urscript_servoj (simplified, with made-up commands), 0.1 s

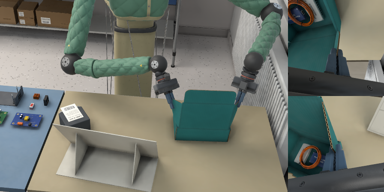R joints 36 17 -57 107 12 -73 41, 768 121 1022, 67 31 -68, 41 -91 -1, 2. L joints 43 63 -50 103 72 -61 -4, 802 415 1052, 39 -29 -87, 59 81 -1, 2. Torso joints 887. Base. Camera 2065 -174 2147, -77 9 -63, 9 100 4
right: servoj([0.6370, 0.3012, -1.0033, 1.8690, 0.2012, -1.2667, 0.7126])
right: rq_move(250)
left: servoj([0.7427, 1.0992, -0.8775, 1.7942, 1.2561, -1.0598, -0.0728])
left: rq_move(250)
set_torso([0.887])
set_base([0.000, 0.000, 0.0000])

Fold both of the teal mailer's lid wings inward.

right: servoj([0.6173, 0.2412, -1.0023, 1.8538, 0.0742, -1.3690, 0.8270])
right: rq_move(255)
left: servoj([0.7298, 1.0960, -0.8776, 1.8416, 1.1349, -1.0704, 0.1598])
left: rq_move(255)
set_base([0.000, 0.000, 0.0002])
